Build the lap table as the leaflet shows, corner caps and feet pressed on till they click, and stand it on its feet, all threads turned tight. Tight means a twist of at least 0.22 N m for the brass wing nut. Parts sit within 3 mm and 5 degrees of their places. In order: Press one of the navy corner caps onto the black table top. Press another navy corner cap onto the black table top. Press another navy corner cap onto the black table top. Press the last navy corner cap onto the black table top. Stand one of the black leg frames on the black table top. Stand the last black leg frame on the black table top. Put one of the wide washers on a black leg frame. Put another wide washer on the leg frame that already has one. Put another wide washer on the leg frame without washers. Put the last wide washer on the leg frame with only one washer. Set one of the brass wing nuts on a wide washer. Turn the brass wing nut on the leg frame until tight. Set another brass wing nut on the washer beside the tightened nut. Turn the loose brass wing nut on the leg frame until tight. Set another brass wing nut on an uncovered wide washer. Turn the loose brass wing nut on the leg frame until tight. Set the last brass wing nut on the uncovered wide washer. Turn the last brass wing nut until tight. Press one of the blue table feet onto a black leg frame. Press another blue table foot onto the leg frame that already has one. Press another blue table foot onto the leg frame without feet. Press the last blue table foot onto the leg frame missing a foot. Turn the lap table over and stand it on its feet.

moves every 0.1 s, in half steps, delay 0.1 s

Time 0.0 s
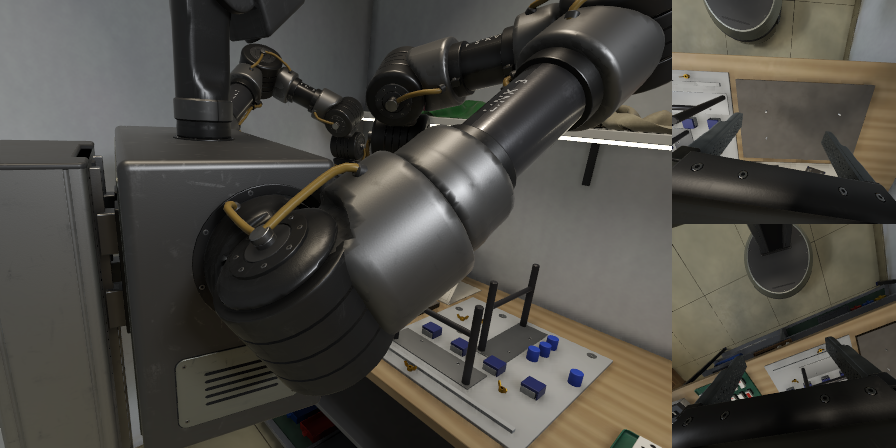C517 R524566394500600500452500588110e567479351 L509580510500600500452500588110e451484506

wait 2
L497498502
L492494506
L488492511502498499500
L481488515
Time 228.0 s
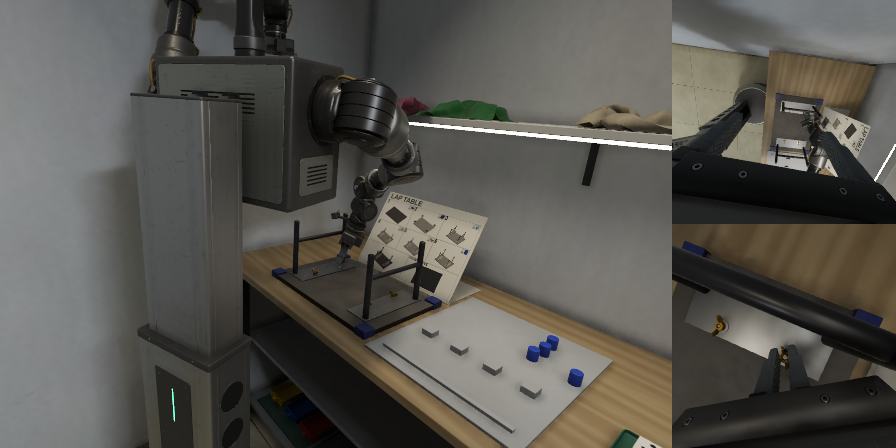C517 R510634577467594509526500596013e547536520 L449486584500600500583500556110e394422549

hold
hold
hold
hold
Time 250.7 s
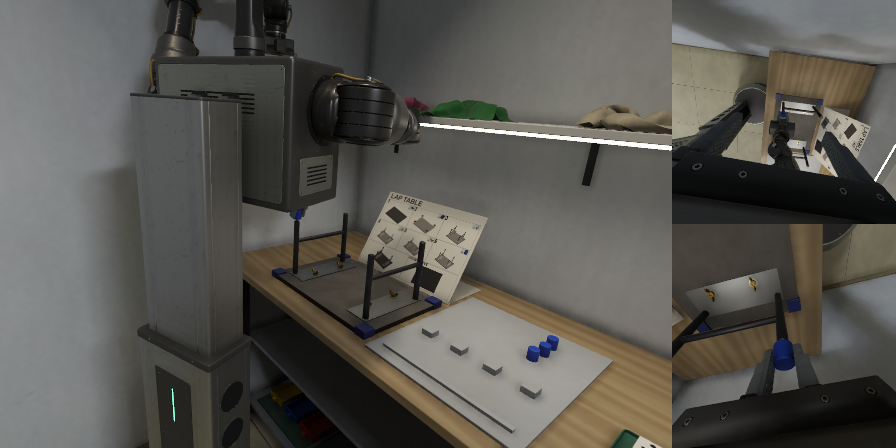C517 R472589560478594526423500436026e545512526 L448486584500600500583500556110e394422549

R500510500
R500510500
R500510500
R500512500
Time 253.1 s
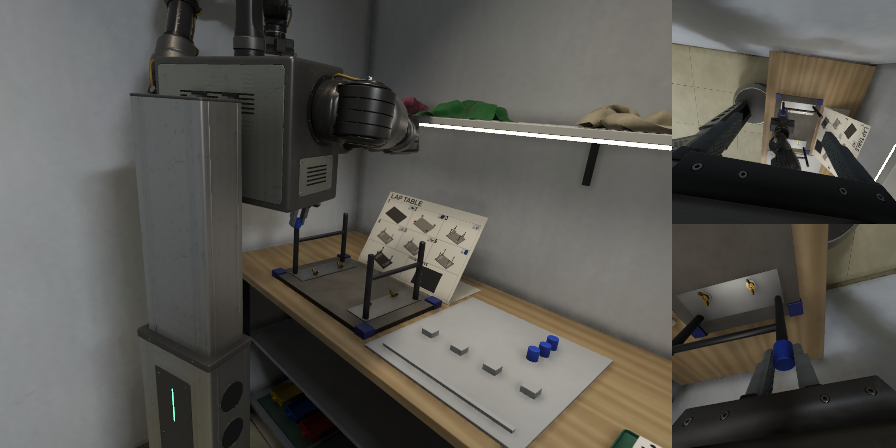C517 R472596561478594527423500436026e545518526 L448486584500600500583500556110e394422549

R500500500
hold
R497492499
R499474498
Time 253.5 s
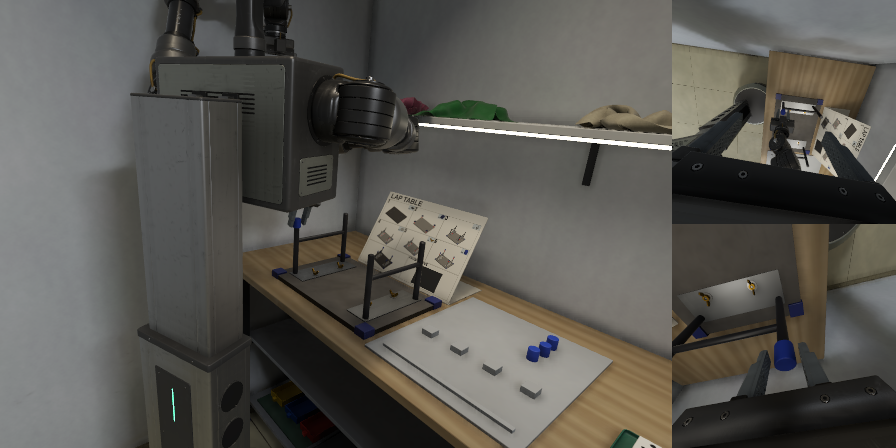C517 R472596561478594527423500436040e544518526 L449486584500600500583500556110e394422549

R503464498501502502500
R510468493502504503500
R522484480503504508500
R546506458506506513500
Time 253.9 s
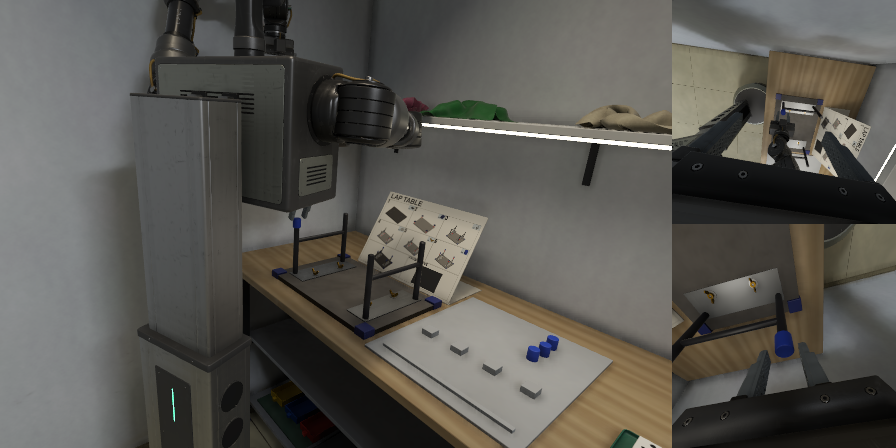C517 R473590560477593528422500437040e546514526 L448486585500600500583500556110e394422549

R571526441507506517500
R590536430507506517500e627552417
R598536427505508514500
R604530425503510508500
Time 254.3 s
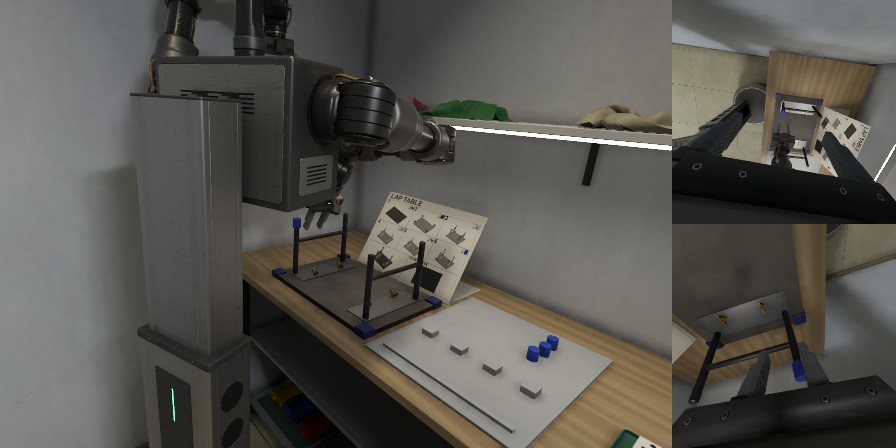C517 R489595547469589534420494441040e567522514 L449486585500600500583500556110e394422549

R608522428499512503503
R610514431499516498500
R613510431498518497500e583494389
R616510432499520498500e579492372
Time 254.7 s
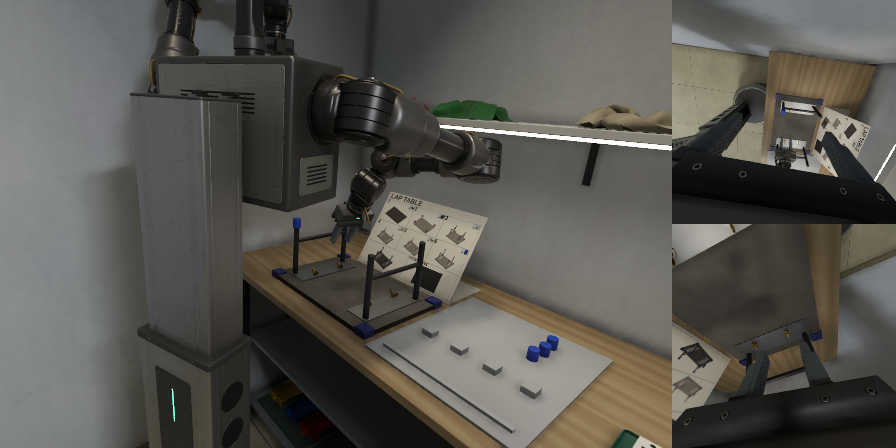C517 R511599532471588537414493449043e588528491 L448486584500600500583500556110e394422549

R617510433501522502500e573496349
R616514432503524505500e561500329
R613514434505526504500
R611516432507528503500
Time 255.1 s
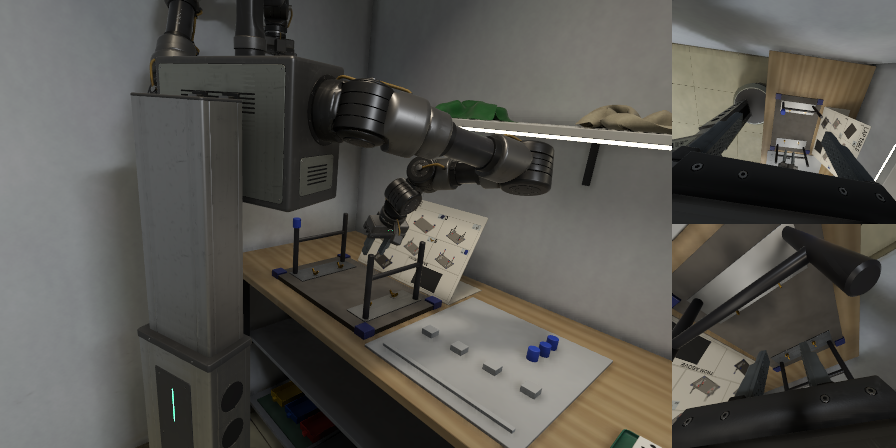C517 R535602517476587543407492464043e603527460 L449487584500600500583501556110e394422549

R610518434507532503500
R613520431507536500500
R613520431508538497500
R616522429507542493500
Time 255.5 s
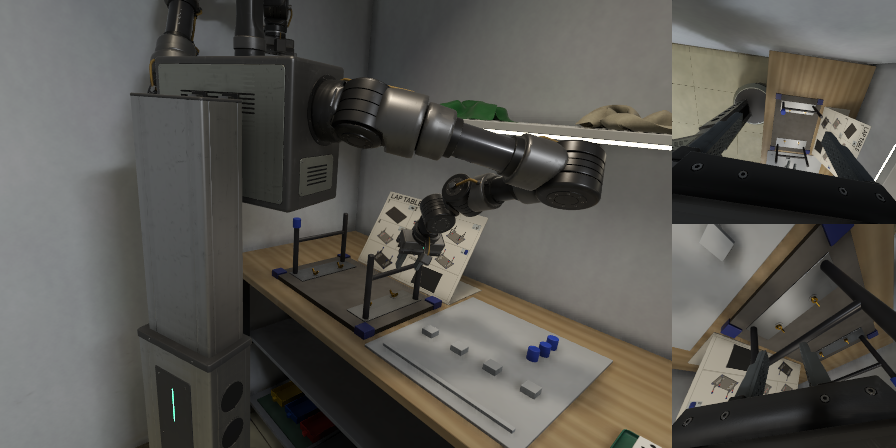C517 R558606503487585552401493487043e606524424 L449486584500600500583500556110e394422549

R616526432507544493500
R619528432507544493500
R618532435509544492500
R619534437510544493500
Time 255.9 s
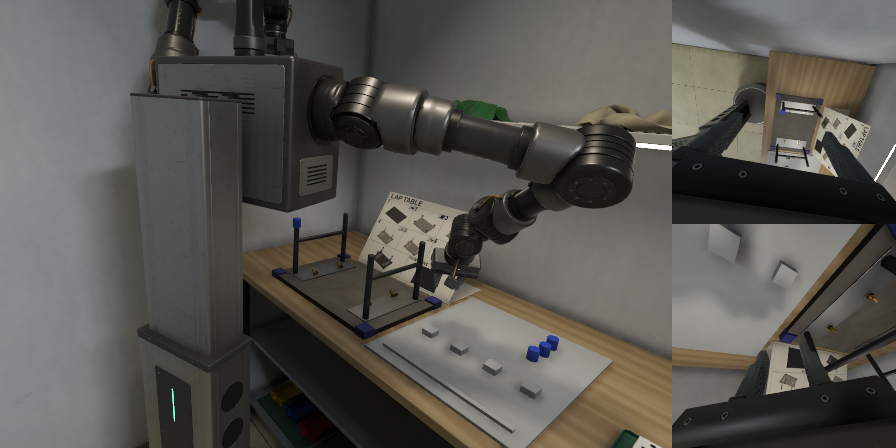C517 R583611488508582556402497517043e601517403 L449486584500600500583500556110e394422549

R619534437510546493500
R619532440510546493500
R619532437510548493500
R619532437510550490500
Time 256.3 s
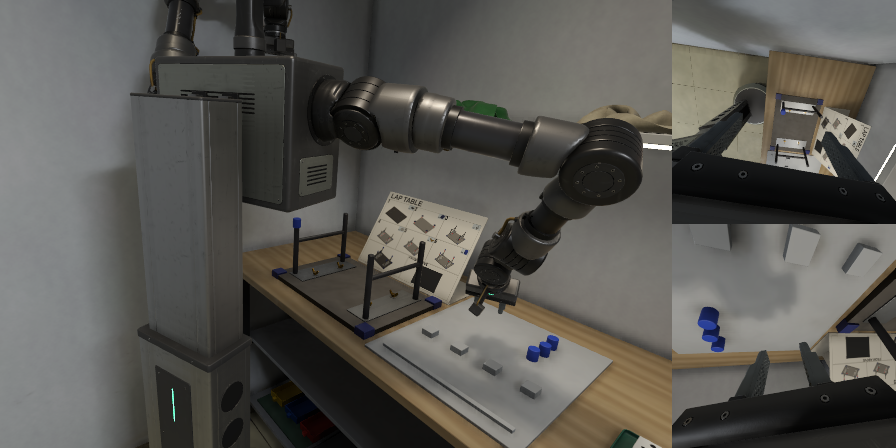C517 R608618474531577555413500548043e599515396 L449486584500600500583500556110e394422549

R608532442510548490500
R591536452510544493500e505528521
R560538468507532495500
R531538488503518498500
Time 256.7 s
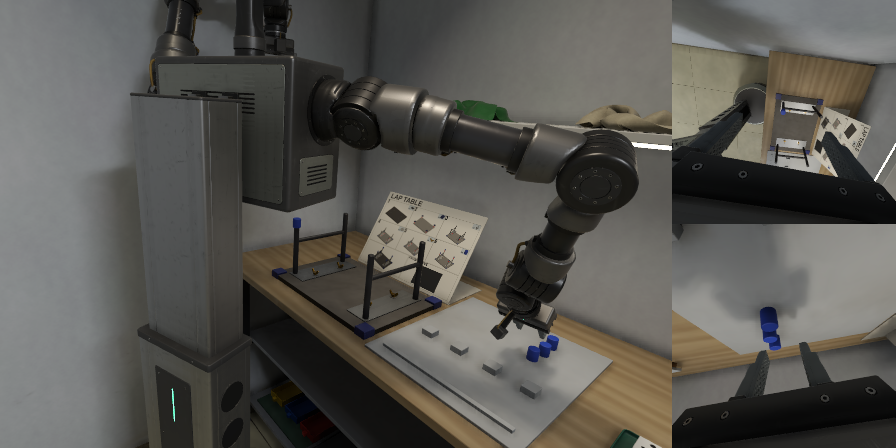C517 R629625462552571547432500574043e599518398 L449486584500600500583500556110e394422549

R507532495500508500500
R498518501
R497508502
hold
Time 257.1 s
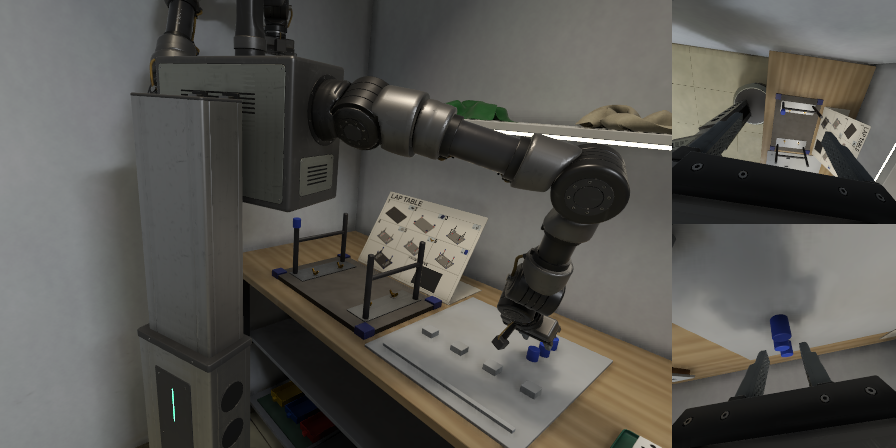C517 R631630461554571545437500577043e599523401 L449486584500600500583500556110e394422549

hold
hold
R501516502
R501530502
R499538503
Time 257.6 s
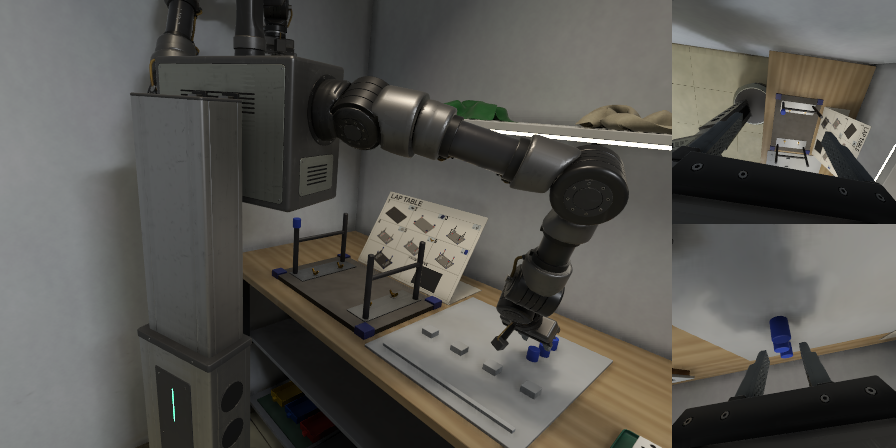C517 R631632461555571545437500577043e599525402 L449486584500600500583500556110e394422549

R498534501500500500493
R498526501
R499516498
hold
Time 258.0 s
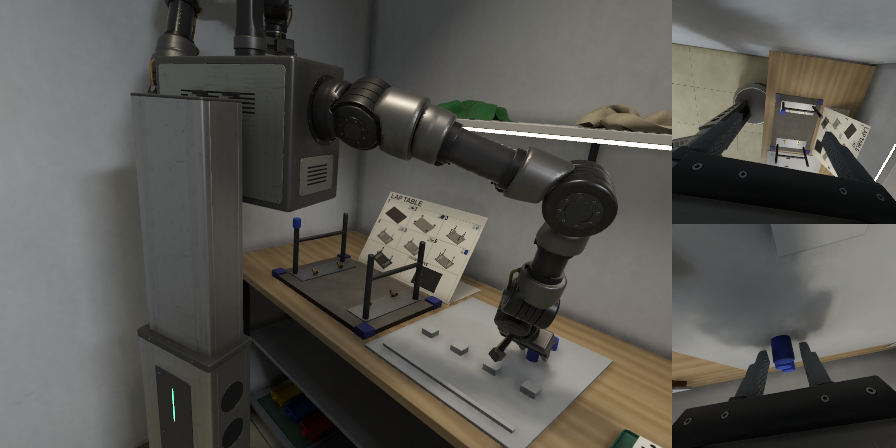C517 R631639461554571545437500577042e599531405 L449486584500600500583500556110e394422549

hold
R500500500500500500464
hold
hold
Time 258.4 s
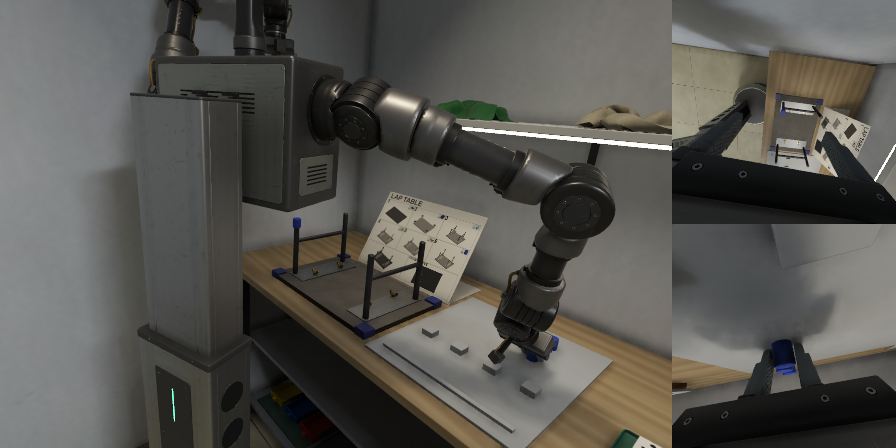C517 R631640461554571545437500577027e599531406 L449486584500600500583500556110e394422549

hold
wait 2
R498482501
R493462507500496500500
R469448526499488503500
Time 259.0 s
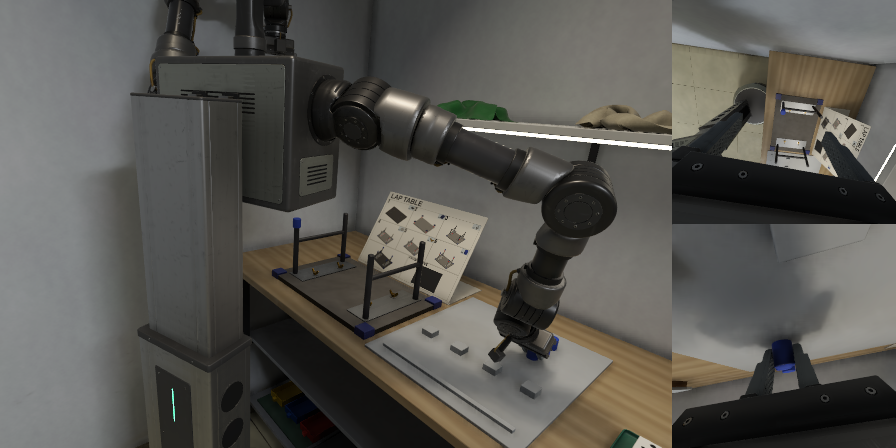C517 R631637461554571545436500577026e599530405 L449486584500600500583500556110e394422549

R441446545496480505500
R418448564496474508500
R404450576494472509500
R399452582494470509500
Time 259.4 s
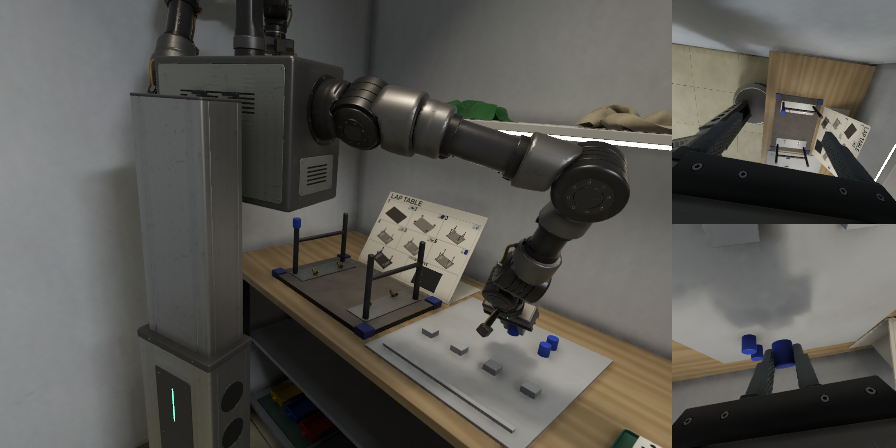C517 R618626472544574550426499567026e600523401 L449486584500600500583500556110e394422549

R397454583494470509500
R399454580496470508500e511498529
R396452582496470505500
R398454581498472504500
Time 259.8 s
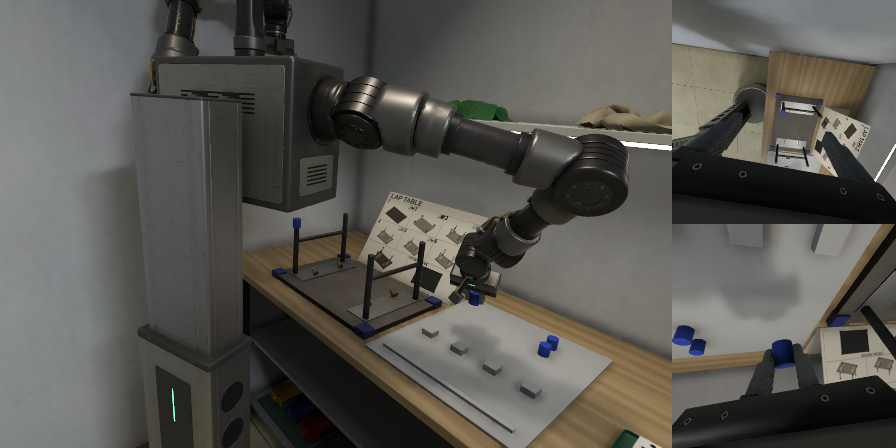C517 R597616489529578555413497549026e601521404 L449486584500600500583500556110e394422549

R397456579499472503500
R397458579502472503500
R396460582504472502500
R402462583504474502500e509522594
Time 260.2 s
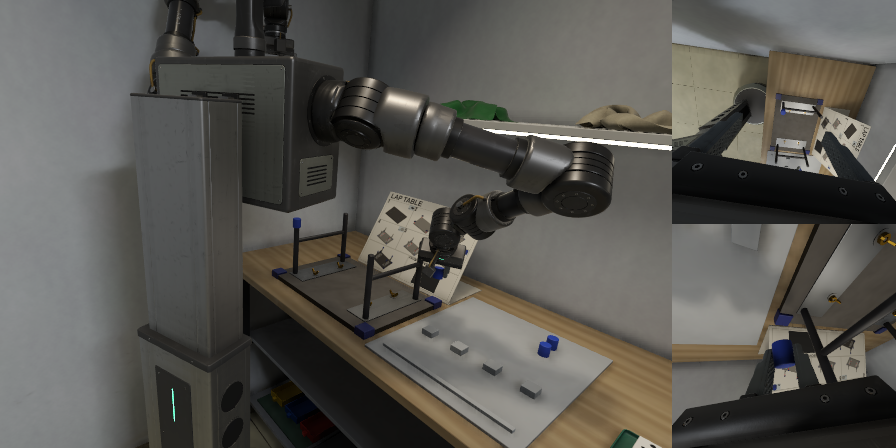C517 R575607506516578560405495531026e604525415 L449486584500600500583500556110e394422549

R405464588506474501500e505518609
R410468594508476497500e498518620
R414472601509478496500
R419474607509480496500
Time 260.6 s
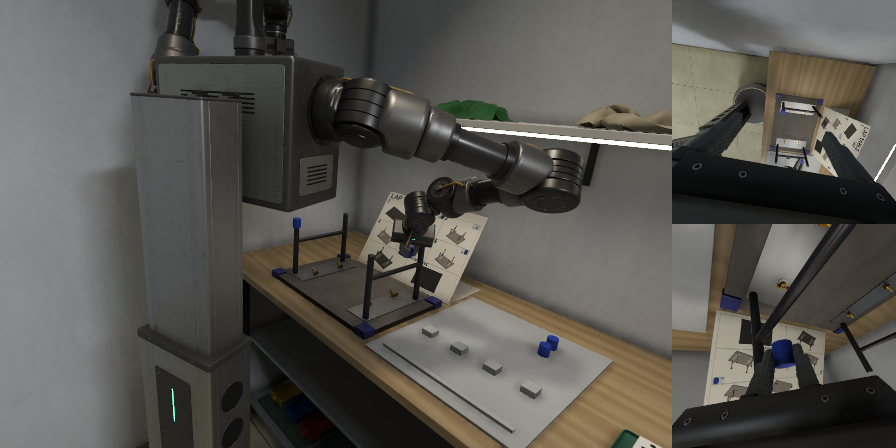C517 R556600525505575566401495513026e605529437 L449486584500600500583500556110e394422549

R424476608511482495500
R428480613511484495500e466514619
R431482614512486496500e457510613
R431480614511488495500
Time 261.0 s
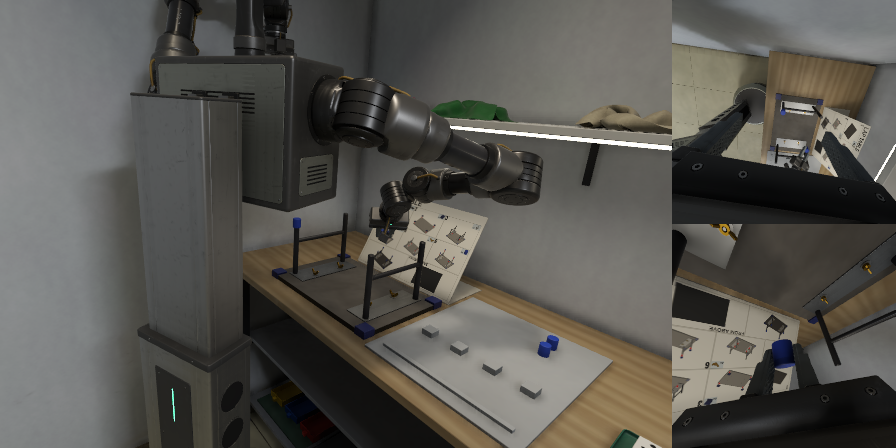C517 R541596549499570571400498500026e600533463 L449486584500600500583500556110e394422549

R431478614509488496500
R431474614503490498500
R431470611500490500500e435478606
R433466607497492499500e431464604
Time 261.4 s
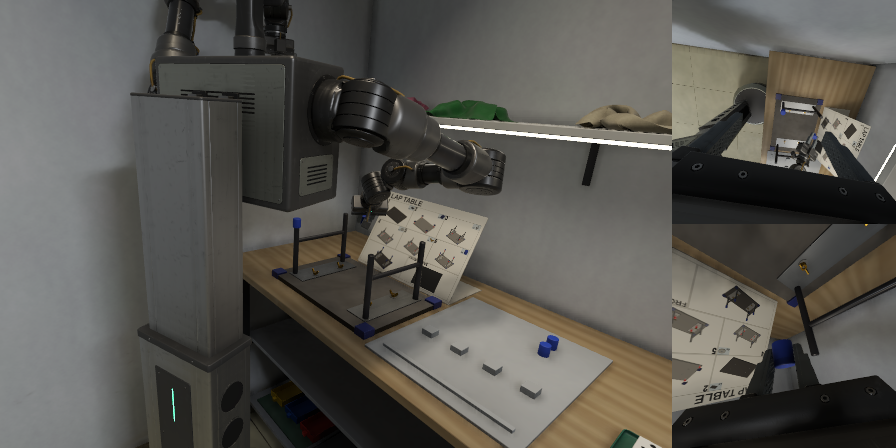C517 R527591574494567574400501492026e589534486 L449486584500600500583500556110e394422549

R438466597493492500500
R448472580493492500500
R464488554493492500500
R481506528
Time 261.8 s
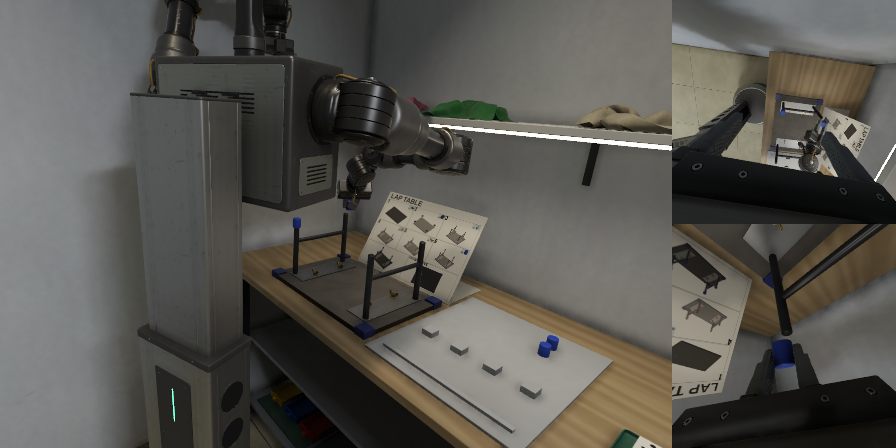C517 R515585593490570571401500486026e575527506 L448487585500600500583500556110e394422549

R494518509
R502518499500498500500
R502510499
R500504500
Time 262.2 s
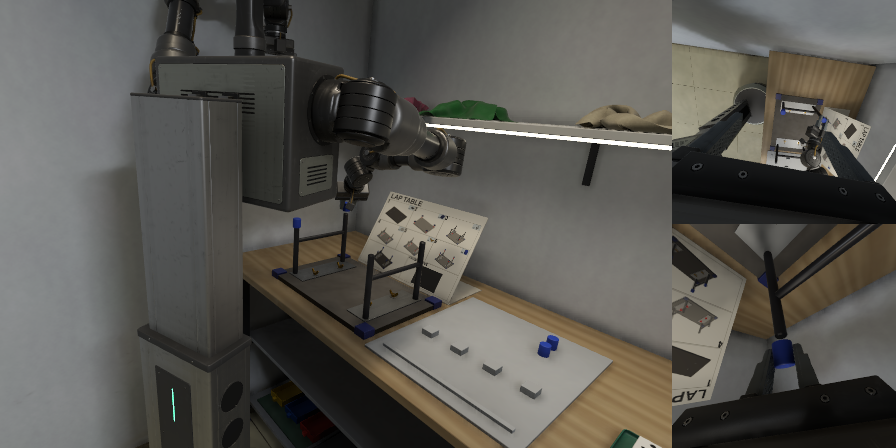C517 R513588595488571570401500484026e571528508 L449486584500600500583500556110e394422549

R500502500
hold
hold
hold
hold
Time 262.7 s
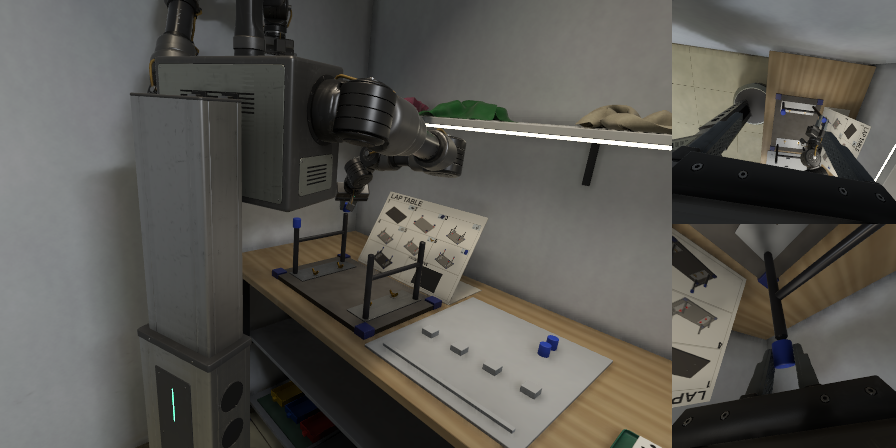C517 R513588595488571570401500483026e572528508 L448486584500600500583500556110e394422549

hold
R499502498
R498506497
R498510497
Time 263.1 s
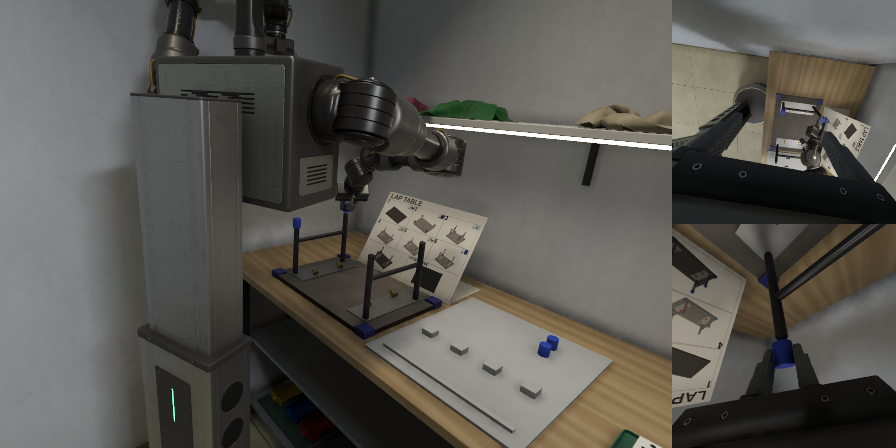C517 R513589595488571570401500483026e572528508 L449486584500600500583500556110e394422549

R499510498
R500512500
R500512500
R499512498e500502500
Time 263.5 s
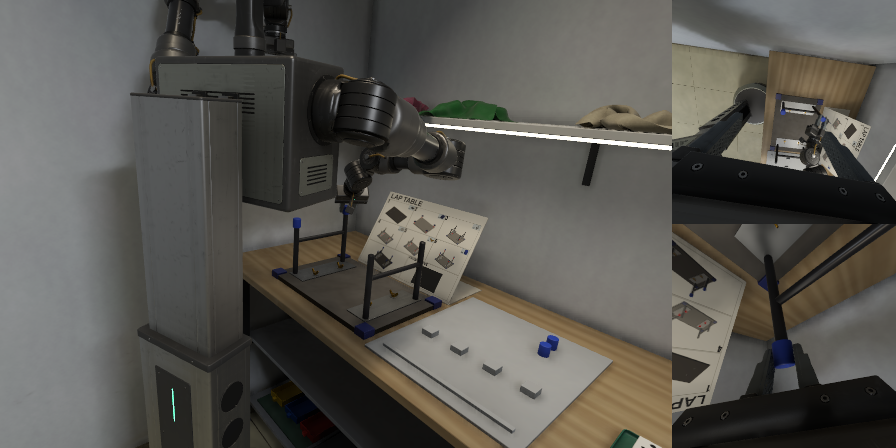C517 R513591595488570570401500483026e571530508 L449486584500600500583500556110e394422549

R501514497e498500501
R501512497
R501512497
R501512497
